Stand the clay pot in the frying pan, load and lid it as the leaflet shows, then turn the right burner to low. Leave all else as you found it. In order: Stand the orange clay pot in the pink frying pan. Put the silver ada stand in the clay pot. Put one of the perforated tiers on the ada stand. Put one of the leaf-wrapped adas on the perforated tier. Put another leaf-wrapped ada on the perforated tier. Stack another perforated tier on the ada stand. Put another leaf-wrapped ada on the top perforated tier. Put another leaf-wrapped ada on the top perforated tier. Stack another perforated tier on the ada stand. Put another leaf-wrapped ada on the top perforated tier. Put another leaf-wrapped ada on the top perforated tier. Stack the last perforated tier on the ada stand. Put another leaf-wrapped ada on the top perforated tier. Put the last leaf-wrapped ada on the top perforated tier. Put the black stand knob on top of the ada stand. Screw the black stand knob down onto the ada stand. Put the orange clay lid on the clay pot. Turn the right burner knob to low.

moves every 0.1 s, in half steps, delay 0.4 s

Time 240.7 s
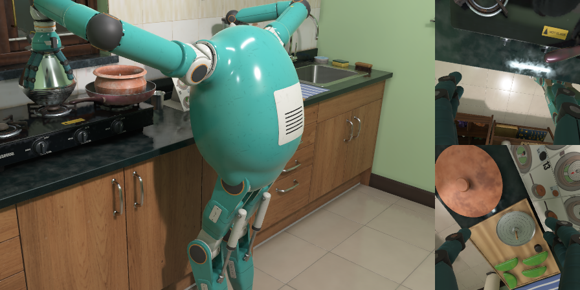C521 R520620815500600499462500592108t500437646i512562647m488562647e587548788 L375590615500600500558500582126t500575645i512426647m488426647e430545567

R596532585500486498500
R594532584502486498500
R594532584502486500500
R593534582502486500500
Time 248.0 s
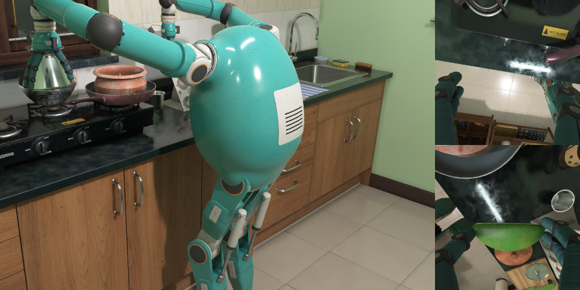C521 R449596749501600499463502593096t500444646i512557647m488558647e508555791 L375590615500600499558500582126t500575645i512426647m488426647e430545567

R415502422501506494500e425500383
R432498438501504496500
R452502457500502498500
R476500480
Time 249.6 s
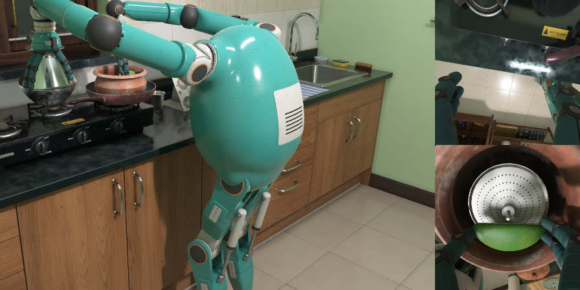C521 R412605715510600501471501596096t500444646i512557647m488558647e472555749 L375590615500600500558500582126t500575645i512426647m488426647e430546567

hold
R500498500500498500500t500505500i500497500m500496500
R500498500500494500500t500501500i500500501m500500501
R500498500500492500500t500499500i500502500m500502500
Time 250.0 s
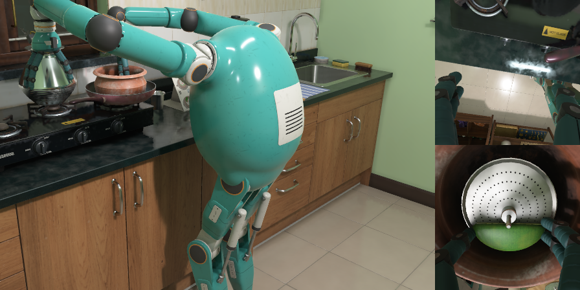C521 R413610715510600501471501596096t500444646i512557647m488558647e472557750 L375590615500600500558500582126t500575645i512426647m488426647e430546567

R498494500t500497500i500503500m500503500
R489472495502502502500t500496500i500503500m500503500
R484446497501508506500t500495500i500503500e500464484
R505428513497506512500t500496500e520454523
R535426538497500516500t500497500e542456571 Le498502500
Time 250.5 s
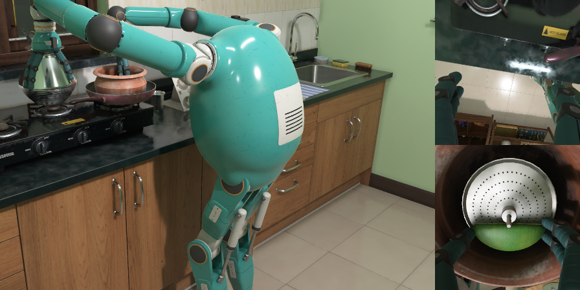C521 R413609715510600502468501595098t500443646i512558647m488559647e472557750 L375590615500600500558500582126t500575645i512426647m488426647e430546567

R563452565497494512500i500501499
R584488582499492504500
R591502590500490500500
R593504588500490498500
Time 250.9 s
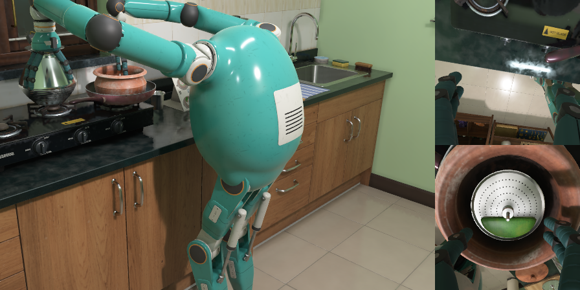C521 R412599716505600501470500595106t500438646i512561647m488562647e474551751 L375590615500600500558500582126t500575645i512426647m488426647e430546567

R593508588499490496500e592506586
R593514588498490498500
R591522588500490498500
R591530588500490498500
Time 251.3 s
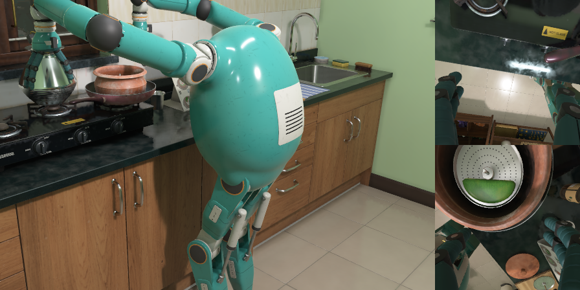C521 R428593732499600501465499594108t500437646i512562647m488562647e488548773 L375590615500600500558500582126t500575645i512426647m488426647e430546567

R589532587500490498500
R590534585500490498500
R588534585498490498500
R588534585498492498500e621504518
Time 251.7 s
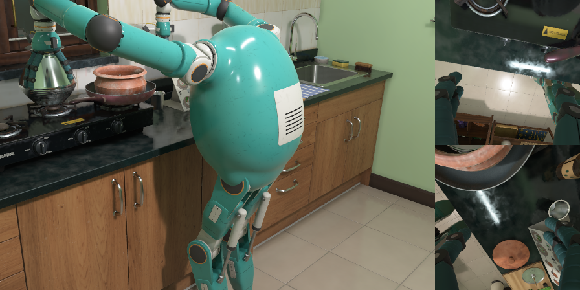C521 R448596750499600501458499591108t500437646i512562647m488562647e510551791 L375590615500600500558500582126t500575645i512426647m488426647e430546567

R590534585500492498500
R590534585500490500500
R588534585500490500500
R588534583500492500500
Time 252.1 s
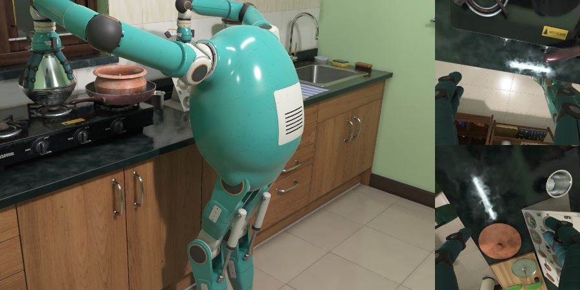C521 R468603769499600500451499587108t500437646i512562647m488562647e535555800 L375590615500600500558500582126t500575645i512426647m488426647e430546567

R588534585500492498500
R588534585500490498500
R588534585500490500500
R588534585500490500500
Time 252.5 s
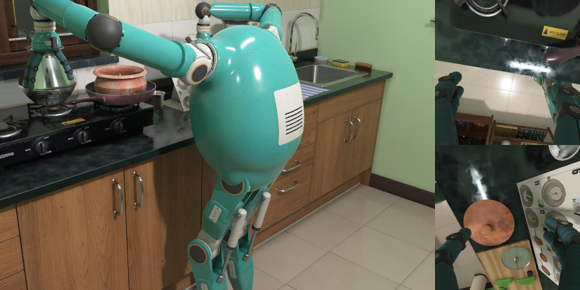C521 R487611788499600500446500584108t500437646i512562647m488562647e561555800 L375590615500600500558500582126t500575645i512426647m488426647e430546567

R590534585502490500500
R588534585502490500500
R588534585500490500500
R588534585500490500500
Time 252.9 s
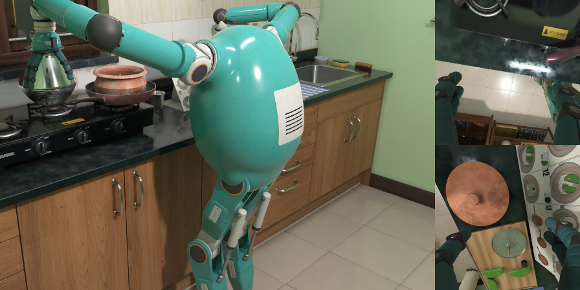C521 R506618806500600500440500580108t500437646i512562647m488562647e579552793 L375590615500600500558500582126t500575645i512426647m488426647e430546567

R588534585502492500500
R588534585502492500500
R588534585500490500500
R586538582500490500500
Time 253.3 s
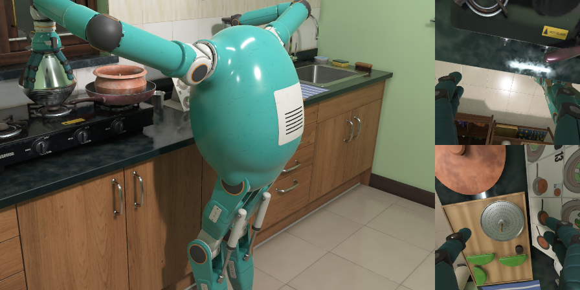C521 R526626825500600500434500575108t500437646i512562647m488562647e588548788 L375590615500600500558500582126t500575645i512426647m488426647e430546567

R573548569502492498500
R554560551502494498500
R530560529
R512552513502498500500
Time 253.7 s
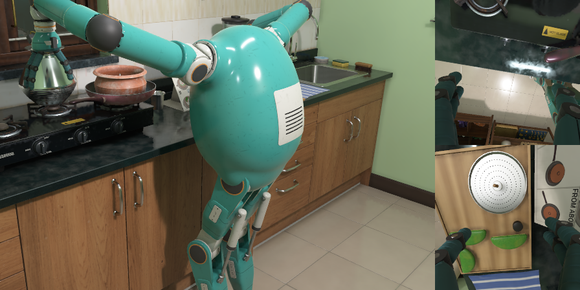C521 R545633843499600500429500571108t500437646i512562647m488562647e588550788 L375590615500600500558500582126t500575645i512426647m488426647e430546567

R503530503
hold
R500500500
hold
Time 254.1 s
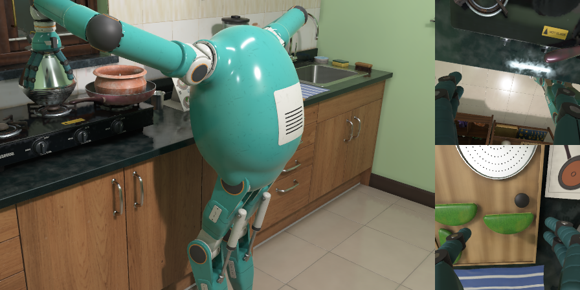C521 R557645855500600500426500568108t500437646i512562647m488562647e584556792 L375590615500600500558500582126t500575645i512426647m488426647e430546567

R498502500
R495516503498500500500
R495530505
R497536503
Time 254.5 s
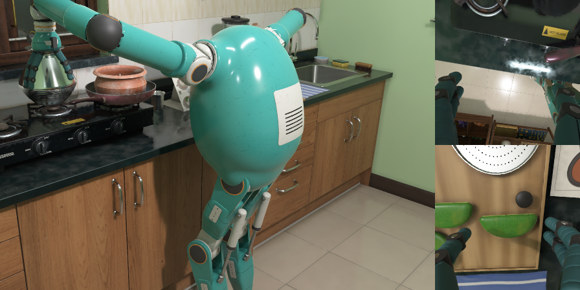C521 R558649855500600501426499567108t500437646i512562647m488562647e584558793 L375590615500600500558500582126t500575645i512426647m488426647e430546567

R502530500500500498500
R510518494
R519504490
R523500489
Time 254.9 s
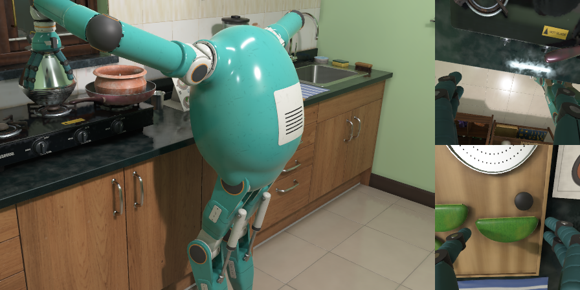C521 R557653856500600500426500567108t500437646i512562647m488562647e582560794 L375590615500600500558500582126t500575645i512426647m488426647e430546567

R521500490
R507504495
R495508503
R493508505
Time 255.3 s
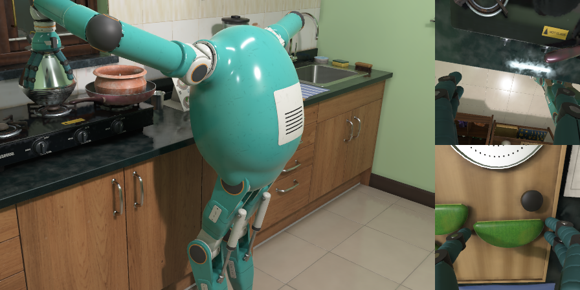C521 R560656855501600500426500567109t500437646i512562646m488563647e583562794 L375590615500600500558500582126t500575645i512426647m488426647e430546567

R498504502
Rm500500499
hold
hold
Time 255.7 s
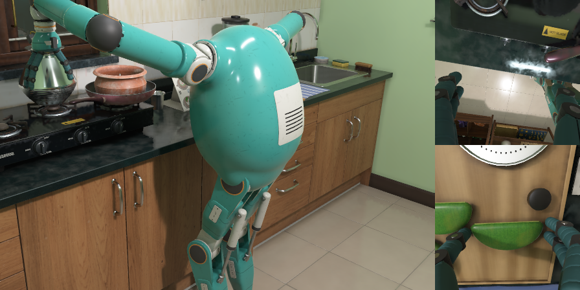C521 R561657854501600500426500567109t500437646i512562646m488562647e583561794 L375590615500600500558500582126t500575645i512426647m488426647e430546567

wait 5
R500502502t500507499i500492500m500494500
R502504502498498502500t500511499i500489500
Ri500494500m500494500
Rt500504500i500493500m500493500
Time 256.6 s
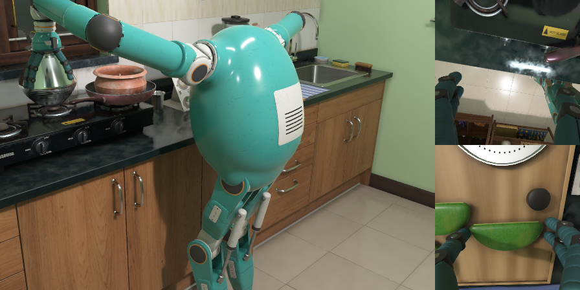C521 R561657854500600500426500567109t500437646i512563646m488562646e583561794 L375590615500600500558500582126t500575645i512426647m488426647e430546567

Rt500497501i500496501m500495501
Rt500501502i500493502m500493502
Rt500507502i500491502m500491502
R502502498t500510501
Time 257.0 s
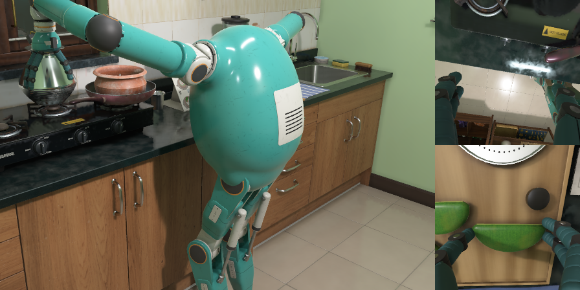C521 R561657854499600500425500567098t500444645i512557646m488559646e583562794 L375590615500600500558500582126t500575645i512426647m488426647e430546567

R503496497498502498500t500510501i500491501m500491501
R503486497i500491500
R502458500500502498500t500510500
R498434500
R485420486500494500500
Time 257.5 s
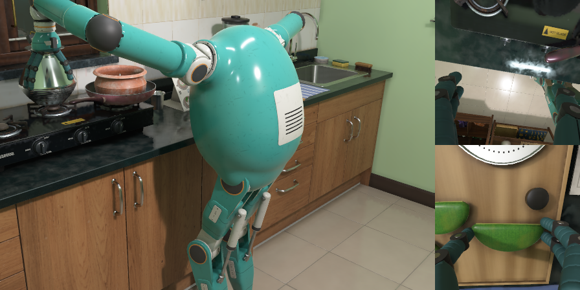C521 R561657854499600500425499567096t500443646i512555647m488557647e583562794 L375590615500600500558500582126t500575645i512426647m488426647e430546567

R468420468500484500500
R442434448500472500500
R419454429498462500500
R409464419498458500500
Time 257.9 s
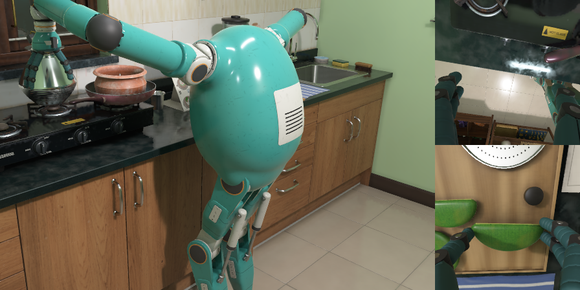C521 R561649854500600500426500568096t500443646i512554647m488556647e585557792 L375590615500600500558500582126t500575645i512426647m488426647e430546567

R407466418500458500500
R407466418500458500500
R407466418498458500500
R409468419498458502500
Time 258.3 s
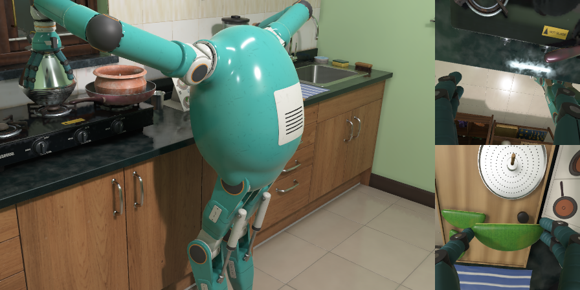C521 R549635843501600500415501552095t500443646i512554646m488556647e589549787 L375590615500600500558500582126t500575645i512426647m488426647e430546567

R409468419498456502500
R410466417500458500500
R407466418500458500500
R407468418498458500500e438528538
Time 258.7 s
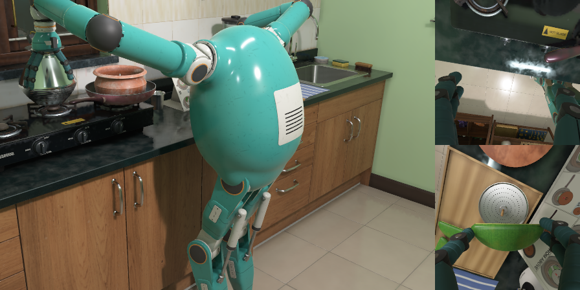C521 R529628825501600501403501523095t500443646i512554646m488556647e588547787 L375590615500600500558500582126t500575645i512426647m488426647e430546567

R407468418498458500500
R407466418500456502500
R409468419498458502500
R409466419498458500500
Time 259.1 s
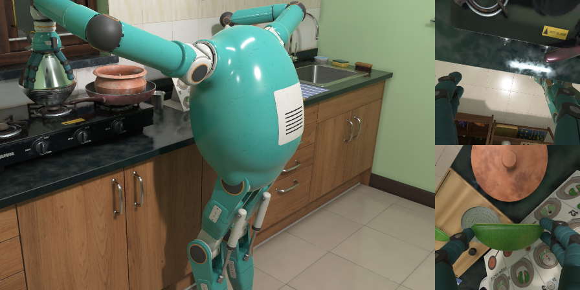C521 R509620807501600501400501491095t500443646i512554646m488556647e581552792 L375590615500600500558500582126t500575645i512426647m488426647e430546567

R407466418500458500500
R407468418500458500500e376508504
R407468418500458500500e375502493
R408466416500458500500e375498481
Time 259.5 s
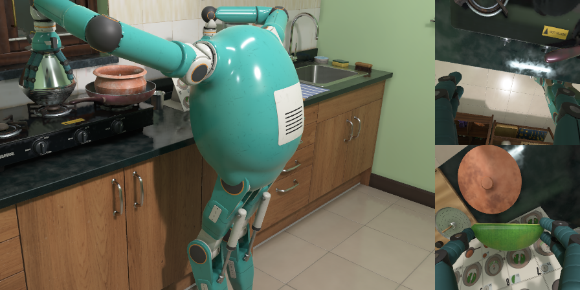C521 R489613790500600501409500460095t500443646i512554646m488556647e563559800 L375590615500600499558500582126t500575645i512426647m488426647e430546567

R410466417500456502500e380490469
R408466416500456502500e391468457
R409470419500458500500e393468448
R407468418500458500500e396474440
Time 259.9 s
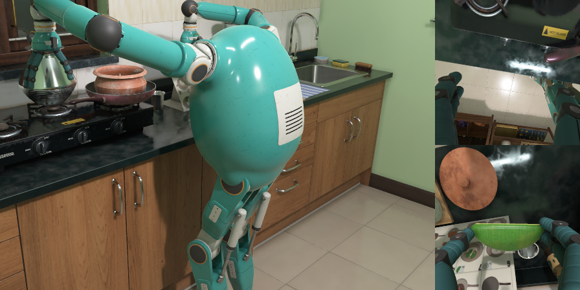C521 R469606772501600501426501433095t500443646i512554646m488556647e536561801 L375590615500600500558500582126t500575645i512426647m488426647e430546567

R408474416498458502500e404468432
R408480416499458506500e414468426
R408486416500456508500e421482423
R406496414500456510500e423498420
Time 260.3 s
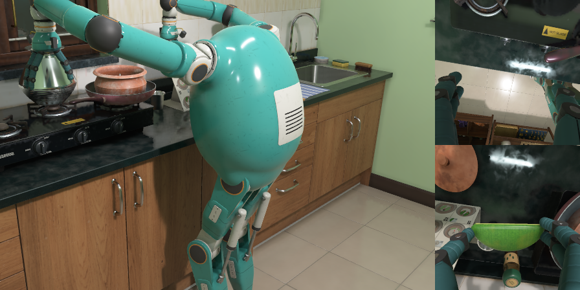C521 R449599754500600501451501413095t500443646i512554646m488556647e510556792 L375590615500600499558500582126t500575645i512426647m488426647e429546567

R406500416500456510500e431502415
R409500421500458510500e440500411
R418502427500462510500
R435502441500470508500
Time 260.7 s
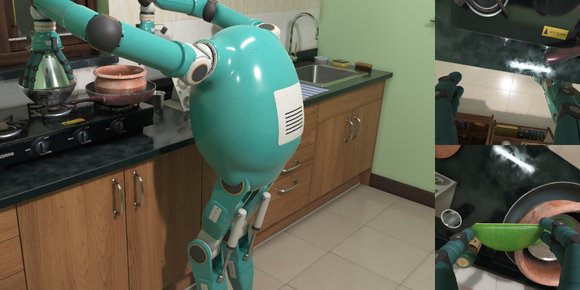C521 R429594736498600500482500402095t500443646i512554646m488556647e490551776 L375590615500600500558500582126t500575645i512426647m488426647e430546567

R454500459501478506500
R476500480
R493500494499498504500
R500500502
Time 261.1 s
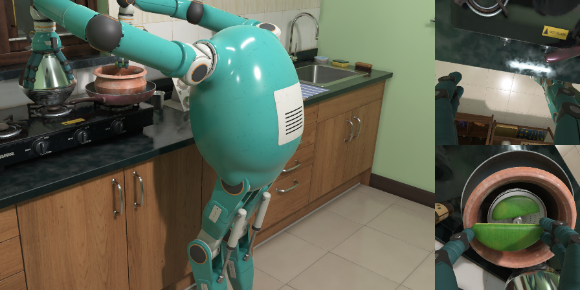C521 R409594718493600499513500401095t500443646i512554646m488556647e476551756 L375590615500600499558500582126t500575645i512426647m488426647e430546567

hold
hold
hold
R497524503500494500500
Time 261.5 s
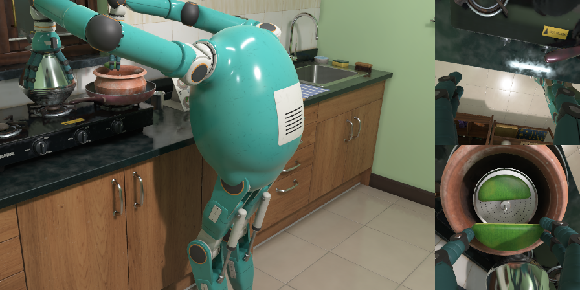C521 R403594712490599498523501403095t500443646i512554646m488556647e473551749 L375590615500600500558500582126t500575645i512426647m488426647e430546567

R496548507500488500500
R497554505500490500500
R497544503500494500500
R498538502
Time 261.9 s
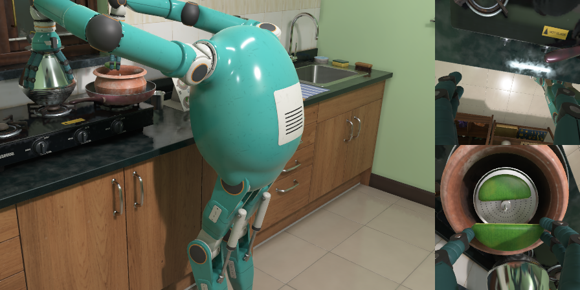C521 R403595712489599498523501403095t500443646i512554646m488556647e473552749 L375590615500600500558500582126t500575645i512426647m488426647e430546567

R498534500
R498522500
hold
hold
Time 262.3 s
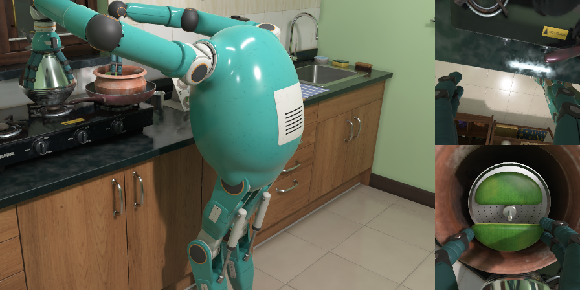C521 R402606714490599498530501404095t500443646i512554646m488556647e472558751 L375590615500600500558500582126t500575645i512426647m488426647e430546567

hold
R500500500500498500500t500505500i500496500m500496500
R500500500500494500500t500499500i500500501m500500501
R500498500500494500500t500499500i500502500m500502500
R502496500500494500500t500498500i500503500m500503500
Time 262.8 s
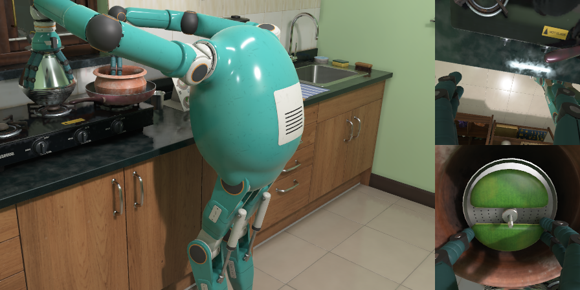C521 R402609714490599498530501404095t500443646i512554646m488556647e472560752 L375590615500600500558500582126t500575645i512426647m488426647e430546567

R510482502500502500500t500497500i500504500m500504500e506484510
R520464504500508498500t500496500i500505500m500503500e510472512
R522448503502508492500t500498500
R518442500503504486500
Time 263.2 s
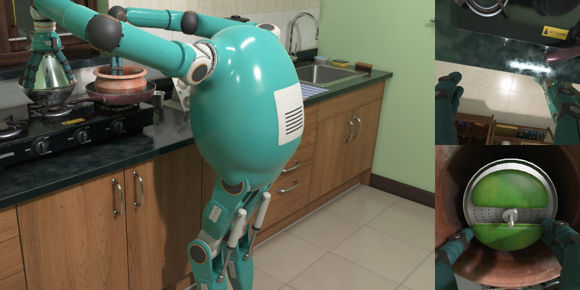C521 R402609714490599497533501406099t500441645i512556647m488558647e472560752 L375590615500600500558500582126t500575645i512426647m488426647e430546567

R513450499503500486500
R508464500503500488500
R504480501
hold
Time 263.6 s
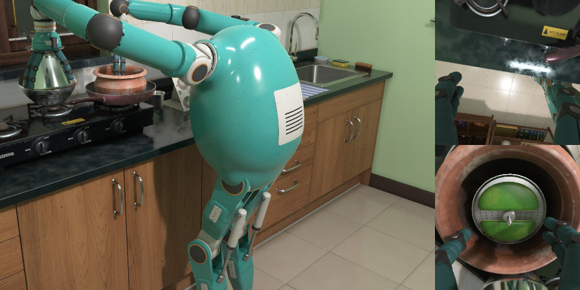C521 R406601714493600498529500404106t500438645i512560647m488560647e473556753 L375590615500600500558500582126t500575645i512426647m488426647e430545567

hold
hold
R524500522500502500500t500510500i500492500m500493500
R550500544500504500500t500514500i500488500m500489500
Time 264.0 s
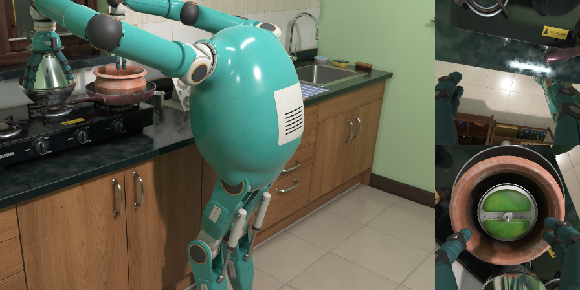C521 R407594714500600500529500404105t500438645i512561647m488560647e472551748 L375590615500600500558500582126t500575645i512426647m488426647e430545567

R571500567500508500500i500488500m500489500e550500599
R585500578498510500500i500488499m500489500e565500606
R592500584498510498500t500503500i500488493m500489495e575502605
R594500584500510498500t500503500i500488489m500489491 Le498504500
R594506586500510498500t500505497i500487485m500487485
